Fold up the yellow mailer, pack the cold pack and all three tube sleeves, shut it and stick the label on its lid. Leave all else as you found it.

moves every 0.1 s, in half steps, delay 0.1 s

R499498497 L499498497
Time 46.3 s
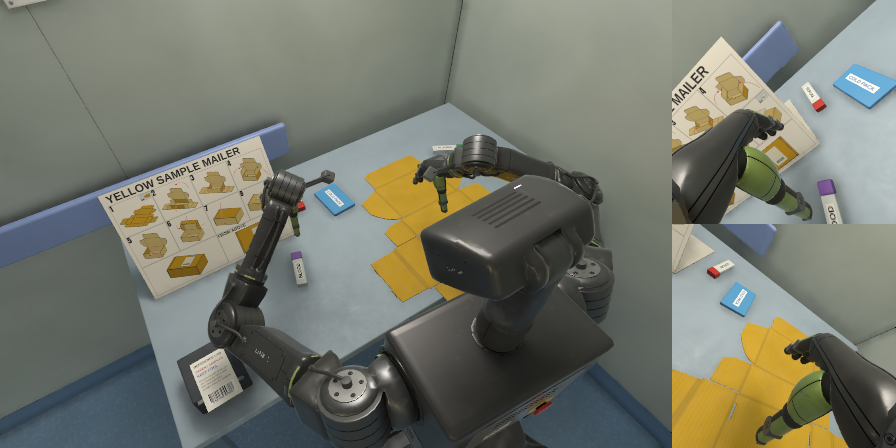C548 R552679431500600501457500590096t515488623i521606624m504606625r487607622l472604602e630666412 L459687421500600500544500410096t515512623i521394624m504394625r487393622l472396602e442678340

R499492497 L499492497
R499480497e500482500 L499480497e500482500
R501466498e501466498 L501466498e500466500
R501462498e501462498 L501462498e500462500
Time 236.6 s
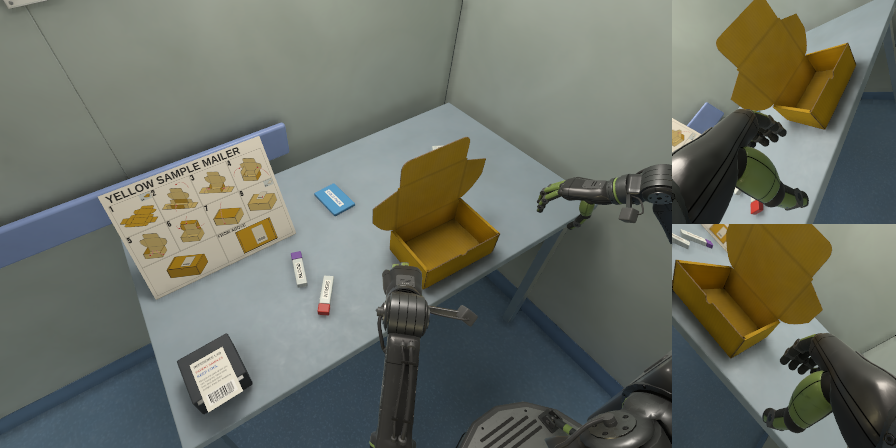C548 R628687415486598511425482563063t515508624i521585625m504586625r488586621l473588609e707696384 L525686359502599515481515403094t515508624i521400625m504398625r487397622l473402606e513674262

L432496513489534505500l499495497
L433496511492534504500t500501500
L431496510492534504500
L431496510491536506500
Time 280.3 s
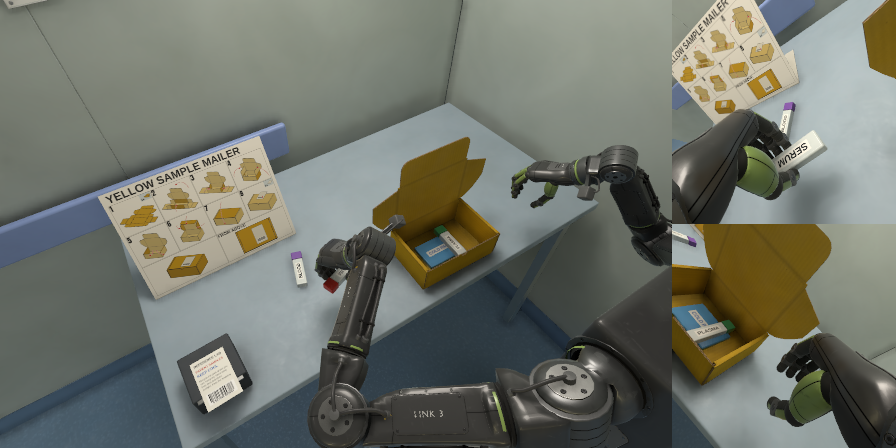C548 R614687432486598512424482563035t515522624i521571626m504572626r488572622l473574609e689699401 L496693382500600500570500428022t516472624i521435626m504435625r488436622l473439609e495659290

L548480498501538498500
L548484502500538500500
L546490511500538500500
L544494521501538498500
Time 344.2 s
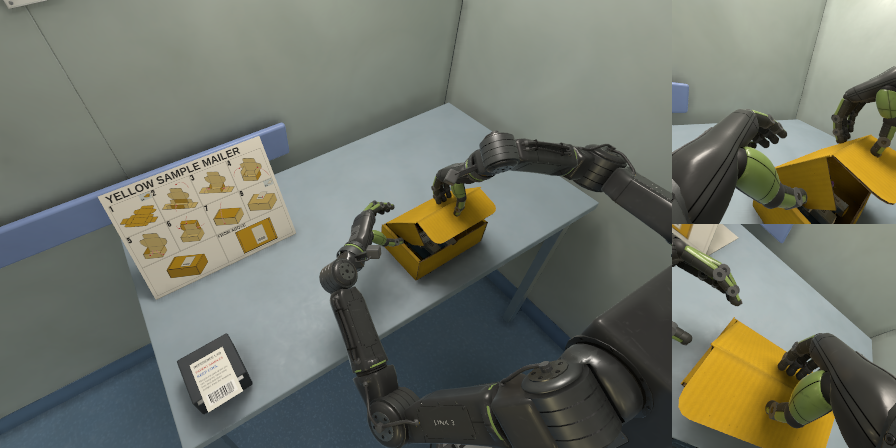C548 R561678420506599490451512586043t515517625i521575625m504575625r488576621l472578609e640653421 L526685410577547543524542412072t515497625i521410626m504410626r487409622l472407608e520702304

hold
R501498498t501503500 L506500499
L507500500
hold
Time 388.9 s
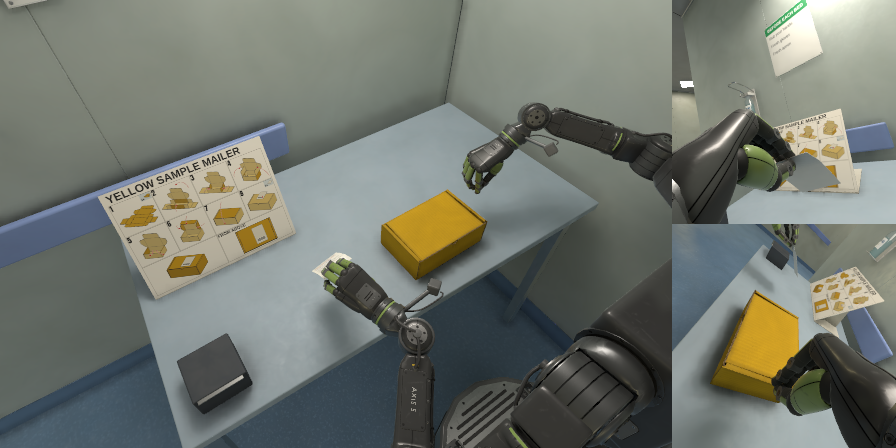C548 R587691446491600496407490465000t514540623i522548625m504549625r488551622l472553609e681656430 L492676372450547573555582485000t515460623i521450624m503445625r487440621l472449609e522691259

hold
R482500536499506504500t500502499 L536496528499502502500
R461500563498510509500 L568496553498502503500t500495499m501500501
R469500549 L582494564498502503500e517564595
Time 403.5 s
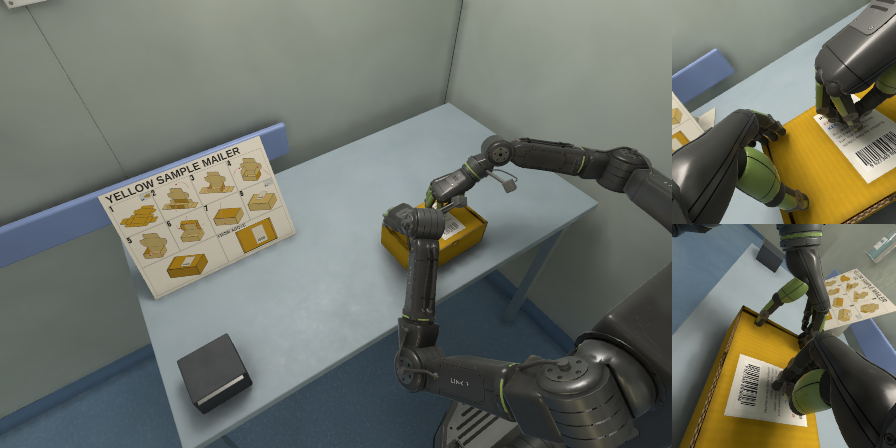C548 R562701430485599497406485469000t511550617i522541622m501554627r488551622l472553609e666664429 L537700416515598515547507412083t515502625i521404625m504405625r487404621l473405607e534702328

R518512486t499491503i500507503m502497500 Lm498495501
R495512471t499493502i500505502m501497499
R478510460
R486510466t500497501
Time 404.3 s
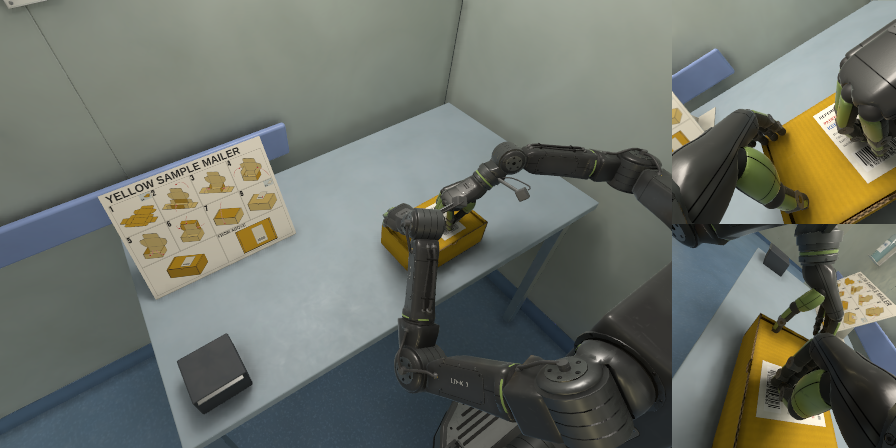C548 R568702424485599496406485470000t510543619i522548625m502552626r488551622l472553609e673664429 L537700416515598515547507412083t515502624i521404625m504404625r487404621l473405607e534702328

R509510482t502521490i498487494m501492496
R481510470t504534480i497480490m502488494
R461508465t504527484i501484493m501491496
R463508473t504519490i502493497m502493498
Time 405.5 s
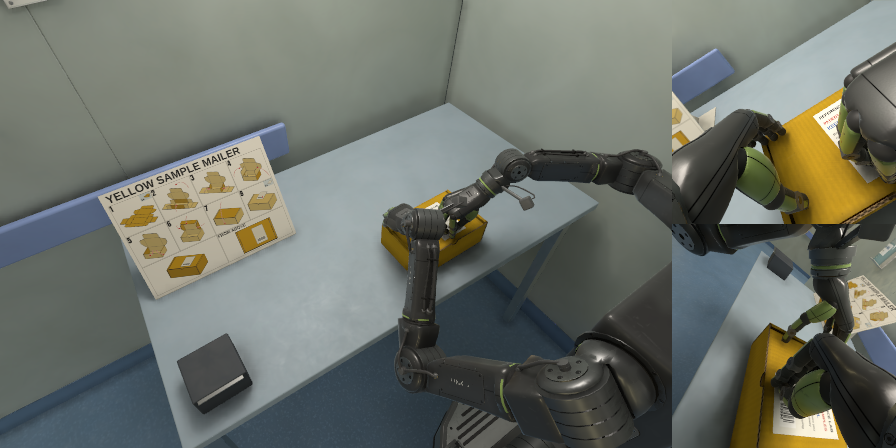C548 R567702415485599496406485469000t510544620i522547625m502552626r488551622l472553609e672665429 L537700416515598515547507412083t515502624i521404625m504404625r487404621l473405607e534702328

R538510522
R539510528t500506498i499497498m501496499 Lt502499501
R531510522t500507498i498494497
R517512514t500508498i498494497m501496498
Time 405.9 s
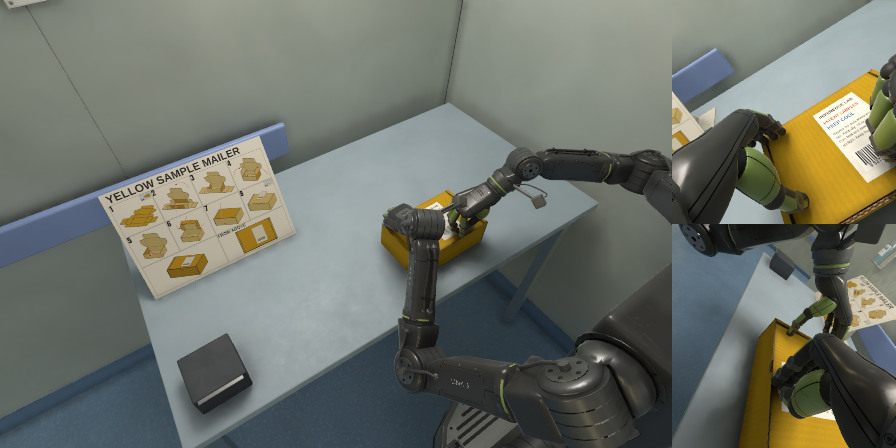C548 R575702419485599496406484470000t510545619i522548625m502552626r488551622l472553609e679665428 L537700416515598515547507412083t516502624i521404625m504403625r487404621l473405607e534702328

Rt499499501i499500500m500498499
Rt499496501i500502501
Ri500501501 Lt501500500
R502506504t500498501 L500522500t501504500i500496500m497492501r500496500l499496498
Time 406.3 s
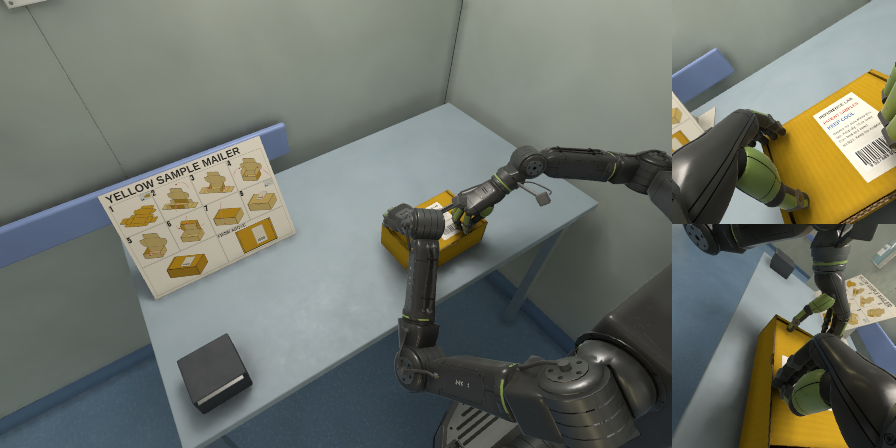C548 R576702419485599496406484469000t509544620i521546624m502553626r488551622l472553609e679665428 L537700416515598515547506412083t516502625i521404625m504403625r487404621l473405607e534702328

R500498503 L500514500t501505500
R499490502500500497500m501497499 L500506500t501505499m498491501
R499482502 L497496500t499501500
R506466505500502500500t500496501i500504501m501501500r499504501l500503501 L489478491497502498500
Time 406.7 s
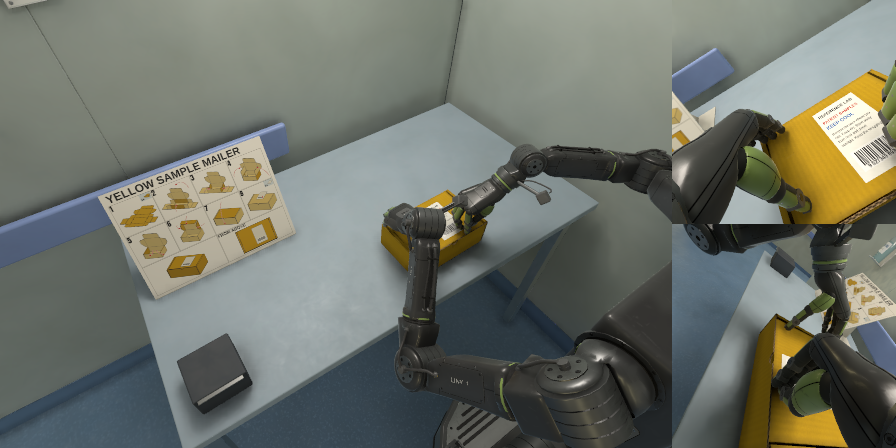C548 R576701420486599496406486470000t509543621i521547625m502552626r488551622l472553609e679664429 L537700416515598514547506412093t517507625i521400625m503397626r487400621l472403606e534701329

R520444513500506500500t499481503i501515503m499515502r499514502l497514503 L474450475498504499500
R528436517500514500500t498465502i502533502m498533501r499532501l498529501 L464434459499510504500t499499500m501504499
R526446518500526500500t501465501i500537501m500530500r500532499l501531498 L457440448503522510500m502506499
R521456519500534500500t503477499m502517498r501522498l502520497 L452454442505530514500
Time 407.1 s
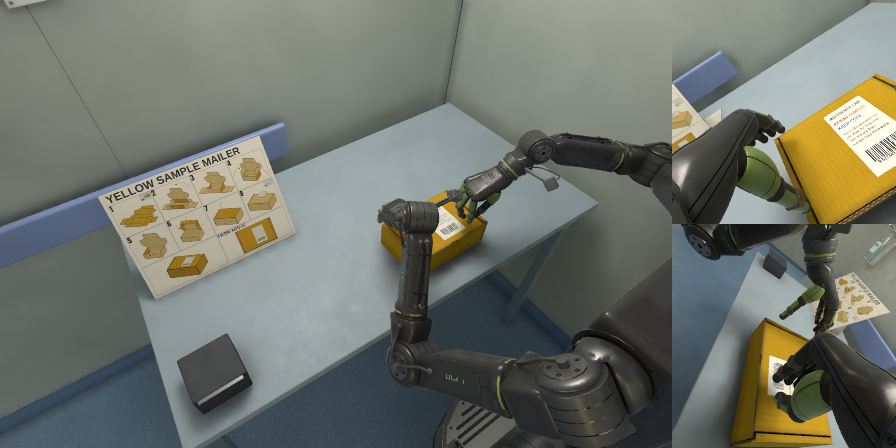C548 R580690423486599497404485477040t508518624i522569628m501576628r487575624l469576612e684659429 L531690411514598513542506409093t515506625i521400625m503397626r487400621l472403606e527696327

R516462518500538500500t504490500i499514498m502510498r501511498l502512497e526468500 L450464438505532514500
R516466518500538500500i500506498l501505498 L448468437503532515500m500501500
R516466518500536500500t502500501l501503499 L449470435503530515500
R516466518500536500500 L449468435505530514500
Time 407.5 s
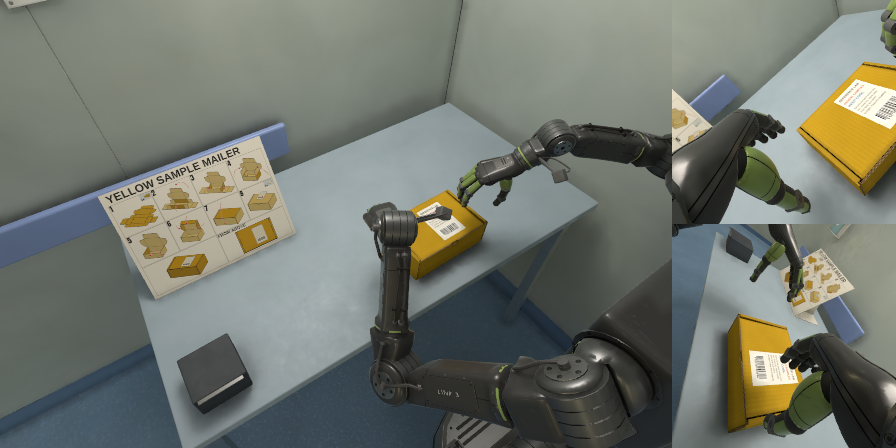C548 R584682428485599501401485504073t512502624i521589625m503590626r488591622l472592608e689653429 L520683397506599513518512402091t515506625i521400625m504400625r487400621l472403606e518693316

R518466519500538500500t501500500 L449468435503532512500
R518468519500538500500t501500500m501500499 L460474451501524511500
R517466521500536500500t501500500 L481486475501512506500
R518466519500536500500t501500500
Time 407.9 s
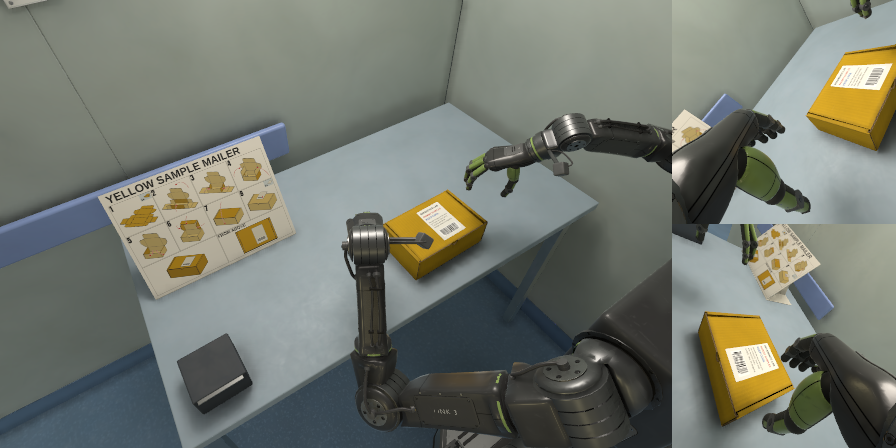C548 R587675432485599505406484532073t513503624i521590625m504590625r488591622l472593608e691649428 L510677386500599515498515401091t515506625i521400625m504400625r487400621l472403606e513690307

R518466519500536500500t501500500
R515474514500528500500t501500500
R506486505500514500500
hold
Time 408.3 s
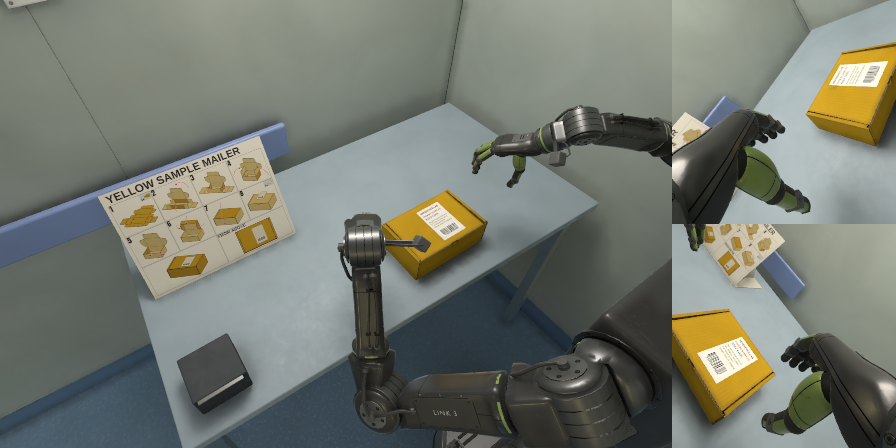C548 R591669436486599508416484552073t514503624i521590625m504590625r488591622l472593608e691646429 L510677386501599515497515401091t515506625i521400625m504400625r487400621l472403606e513690308

hold
hold
hold
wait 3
R472518493493510492500
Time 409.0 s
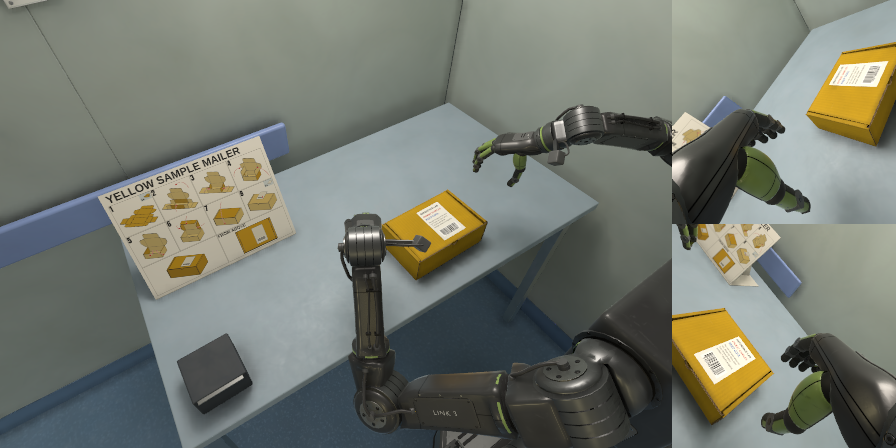C548 R590669436486599508416484552073t514503624i521590625m504590625r488591622l472593608e691646429 L510677386501599515497515401091t515506625i521400625m504400625r487400621l472403606e513690308

R443538488485522486500
R427546486484526482500
R426544488485528483500
R429542487485526483500
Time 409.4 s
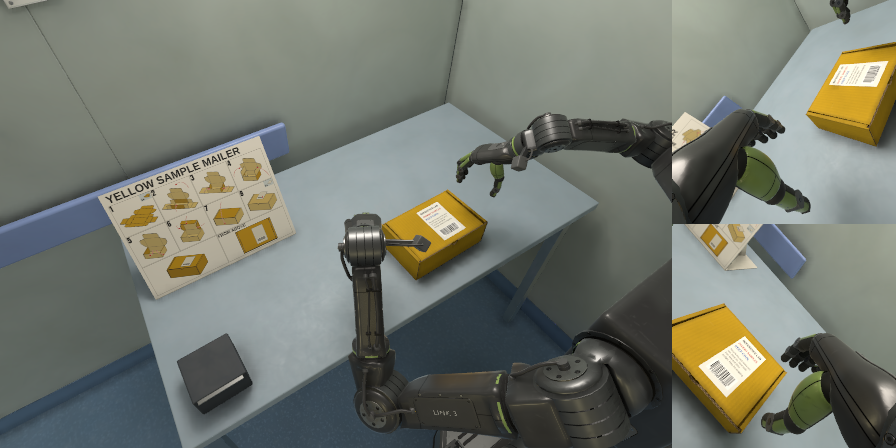C548 R577678434498600498426500568073t514503624i521590625m504590625r488591622l472593608e670647431 L510677386501599514497514401091t515506625i521400625m504400625r487400621l472403606e513690308

R431544487485526483500
R433544488485526483500
R435548490487526485500e403506478
R451560495490518490500e429514480
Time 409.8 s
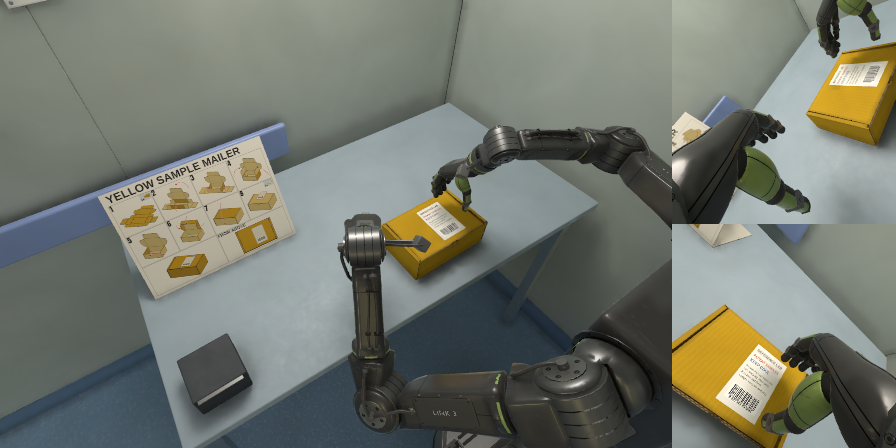C548 R562688431509599485442517580073t514503624i521590625m504590625r488591622l472593608e648648428 L510677386501599514497514401091t515506625i521400625m504400625r487400621l472403606e513689307

R470570499495510494500
R492550501497506498500
R500512500
Ri500501500
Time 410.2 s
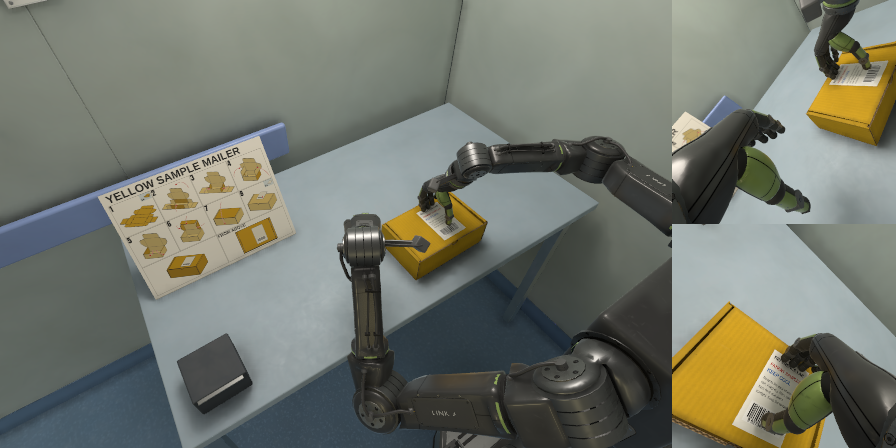C548 R558698431511598482447521582073t514503624i521590625m504590625r488591622l472593608e643652426 L510677386501599515497515401091t515506625i521400625m504400625r487400621l472403606e513690308

hold
R503500500m500501501
Ri499501501
R503502500
R503504500
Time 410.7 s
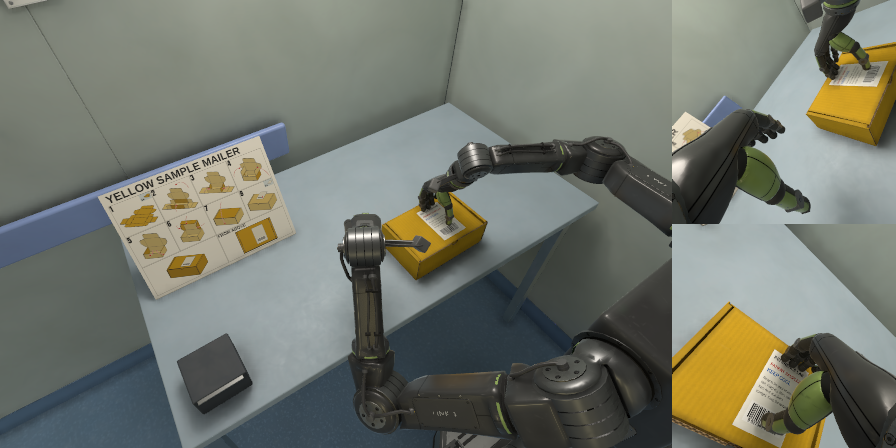C548 R558698431511598483447521582073t514503624i521590626m504590626r488591622l472593608e643652426 L510677386501599515497515401091t515506625i521400625m504400625r487400621l472403606e513690308

R503506500
R503508500i500501499
Rm500502500
hold
Rm500503500
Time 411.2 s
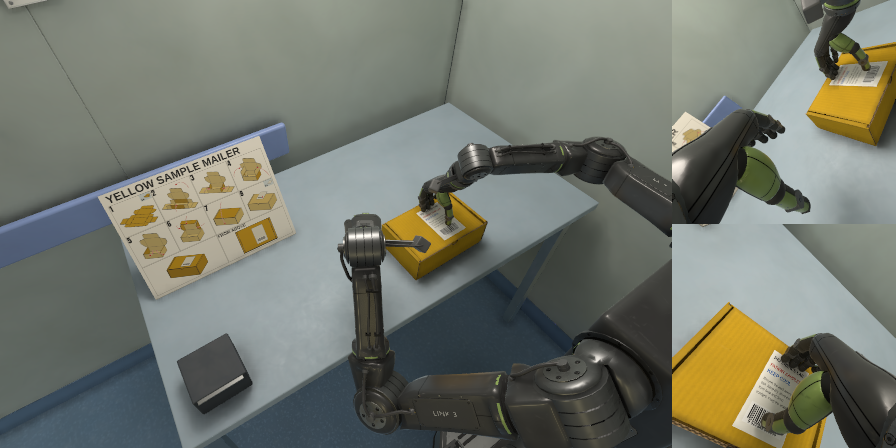C548 R558698431511598483447520582072t514503624i521590625m504590625r488591622l472593608e643652426 L510677386501599515497515401091t515506625i521400625m504400625r487400621l472403606e513690308

Ri500502500
hold
Ri500502500m500504501
hold
Ri500502500
R503508500i500503500m500504501
R505508497m500505501
R508508493
R509508492
R510508490
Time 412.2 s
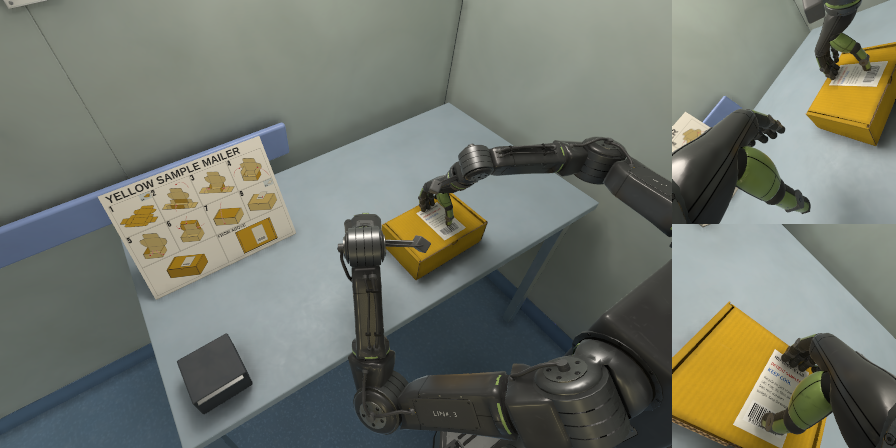C548 R558698431510598484447519582074t514503624i521592625m504592625r488591622l472593608e643653426 L510677386501599515497515401091t515506625i521400625m504400625r487400621l472403606e513690308

R513510487
R513510487i500498500 L503498500
R513510487m500498501
R513510487m500495501
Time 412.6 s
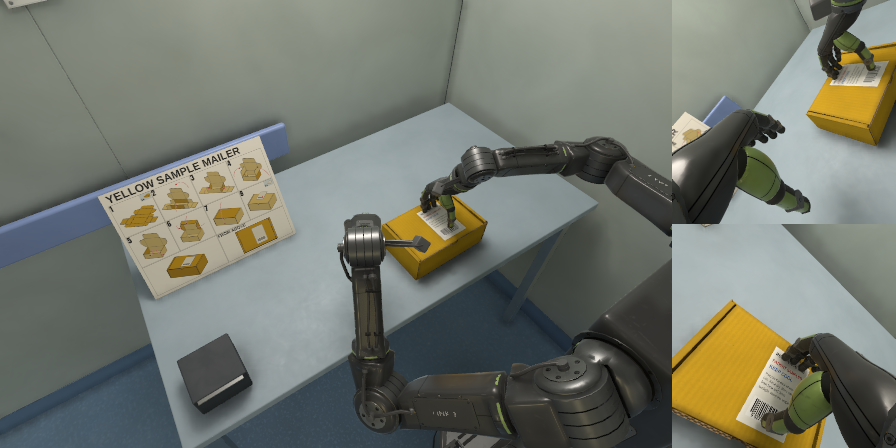C548 R559698429510598484446519582077t514503624i521592625m504598625r488591622l472593608e645653427 L510677386501599515497515401091t515506625i521400625m504400625r487400621l472403606e513690308

R513510487m500493501
R511510486m500492501
R511508486m500493501
R513508487m500494501
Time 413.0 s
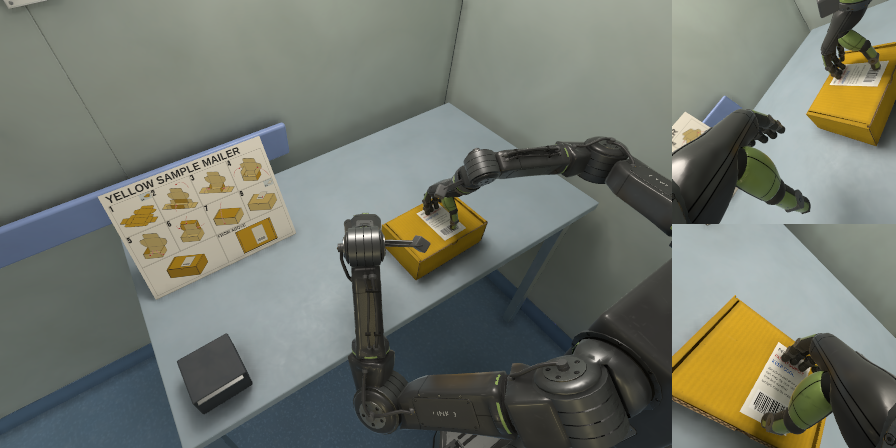C548 R561698427510598484447519582074t514503624i521591625m504593625r488591622l472593608e645653427 L510677386501599515497515401091t515506625i521400625m504400625r487400621l472403606e513690308

R510508490m500495501
Rm500497501
hold
Ri500498501
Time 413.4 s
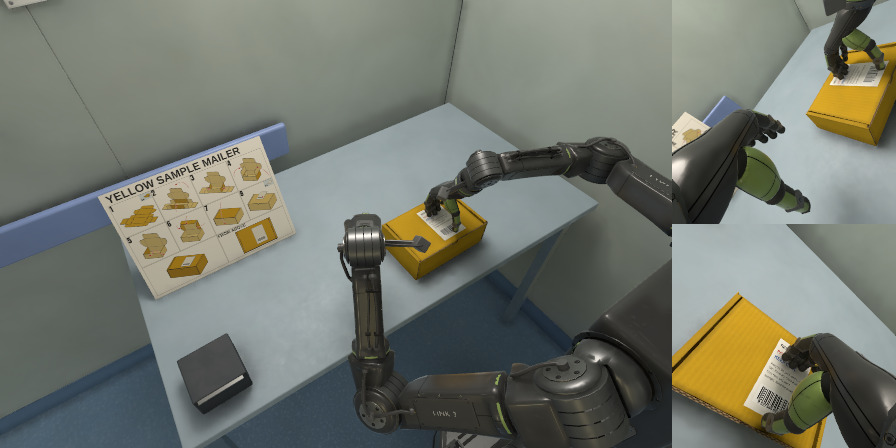C548 R561699426510598484447519582073t514503624i521592625m504588626r488591622l472593608e646653427 L510677386501599515497515401091t515506625i521400625m504400625r487400621l472403606e513690308

Ri500497501m500500501
R504496498500500500500m500501501
R505492497498500499500
R505486497497500498500m500501500
R502480497i500500499m500502499
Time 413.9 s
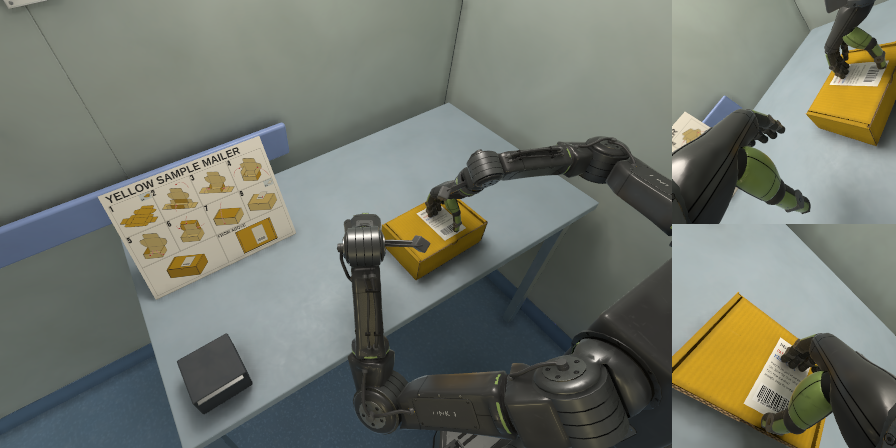C548 R562697425511598483447520582072t514503624i521590626m504589626r488591622l472593608e646653427 L510677386501599515497515401091t515506625i521400625m504400625r487400621l472403606e513690308

R515466504500498500500t501495501i500506500m500507499r500505500l500504498
R537446514502496501500t501495500
R557434522505492504500i500504500
R568432520509490507500t500499500
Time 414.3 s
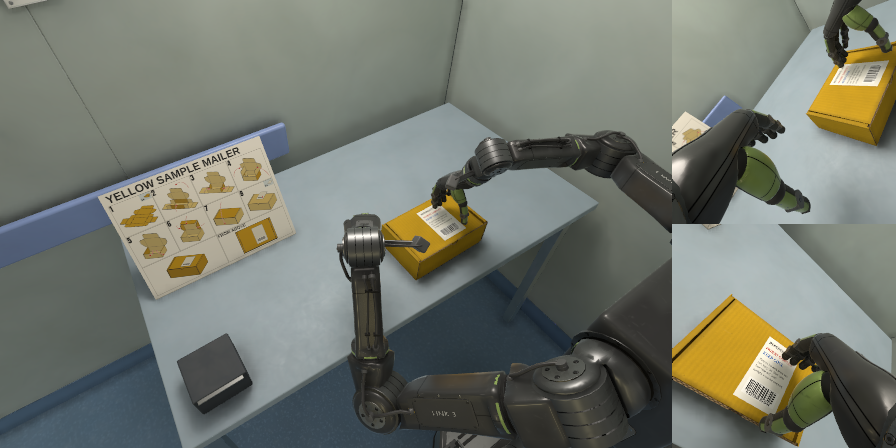C548 R568687428510598485444518581083t515498624i521596626m504596625r488596622l473594608e652648429 L510677386501599515497515401091t515506625i521400625m504400625r487400621l472403606e513690308

R572436518511488509500
R570438517513486510500
R570440517514484508500e583478504
R573440517512486507500e587476499
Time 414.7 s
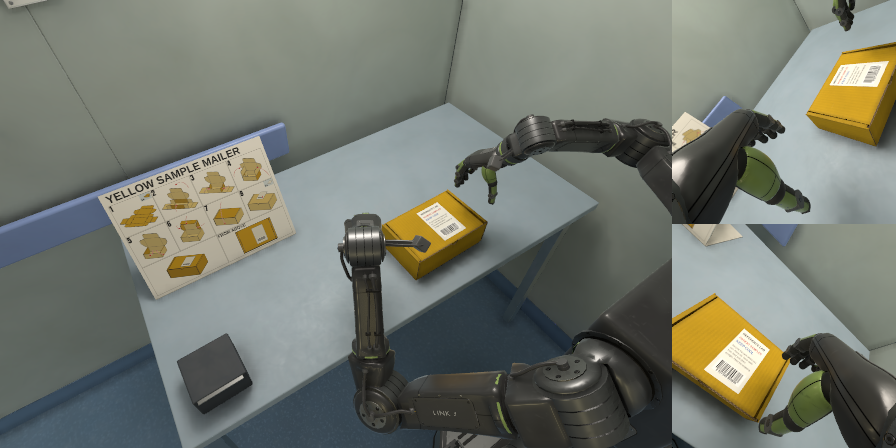C548 R583674432504600495435506576083t515498625i521595626m504596625r488596622l473594608e670644431 L510677386501599515497515401091t515506625i521400625m504400625r487400621l472403606e513690307

R556452513508490506500
R528478507
R506494499500498500500
hold
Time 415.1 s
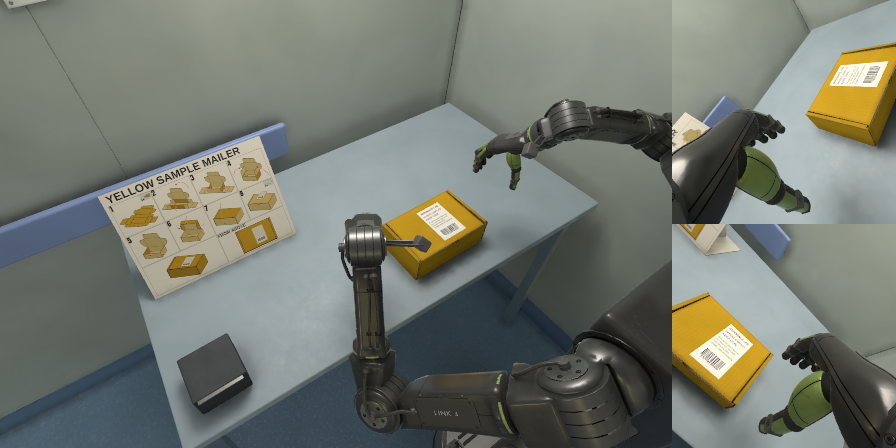C548 R590668434502600499432502573083t515498625i521595626m504596625r488596622l473594608e679642431 L510677386501599515497515401091t515506625i521400625m504400625r487400621l472403606e513690307

hold
hold
R503498500
hold
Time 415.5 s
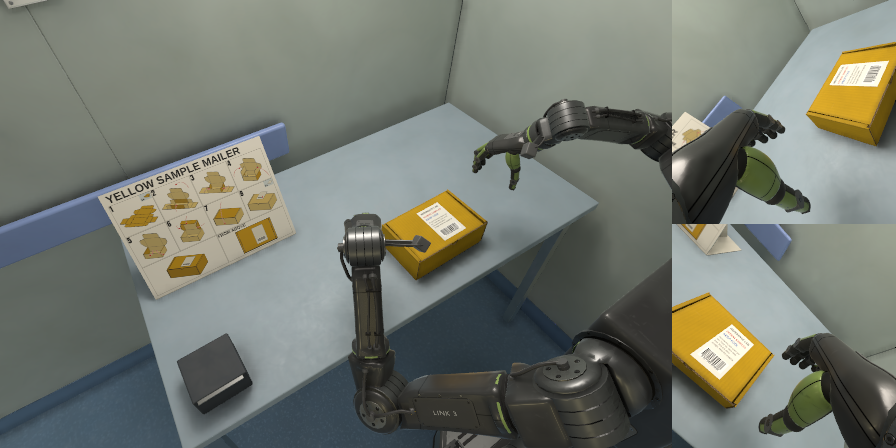C548 R590668434502600499432502573083t515498625i521595626m504596625r488596622l473594608e679642431 L510677386501599515497515401091t515506625i521400625m504400625r487400621l472403606e513690307

hold
hold
hold
hold
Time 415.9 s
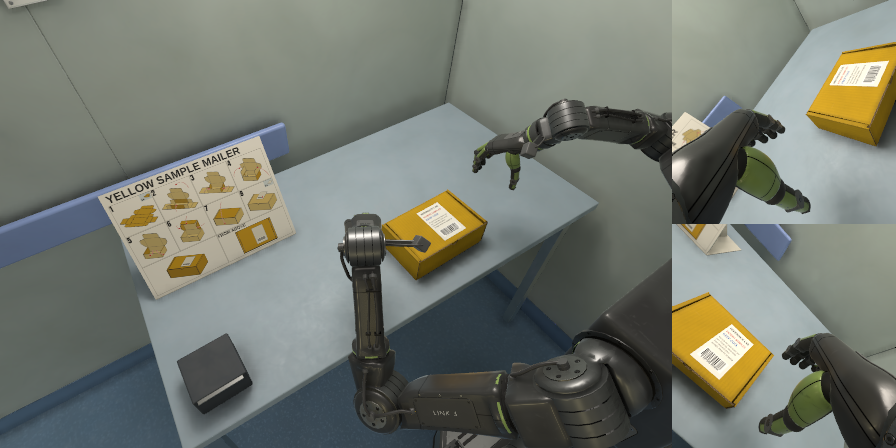C548 R590668434502600499432502573083t515498625i521595626m504596625r488596622l473594608e679642431 L510677386501599515497515401091t515506625i521400625m504400625r487400621l472403606e513690307

hold
hold
hold
hold
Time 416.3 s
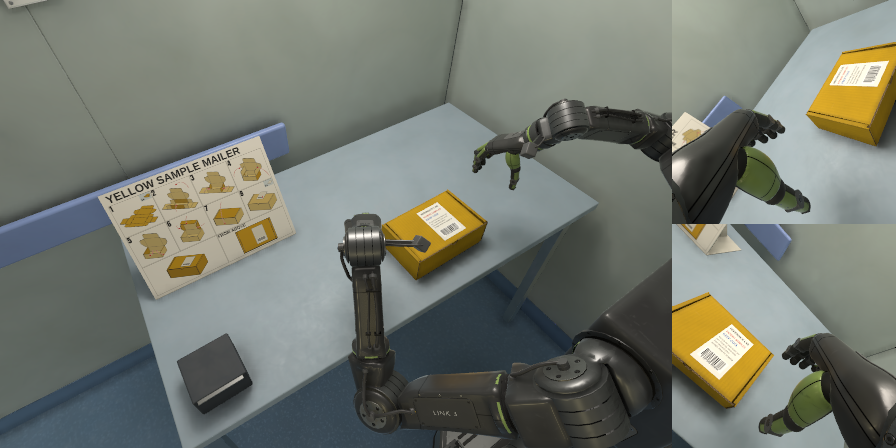C548 R590668434502600499432502573083t515498625i521595626m504596625r488596622l473594608e679642431 L510677386501599515497515401091t515506625i521400625m504400625r487400621l472403606e513690307

done
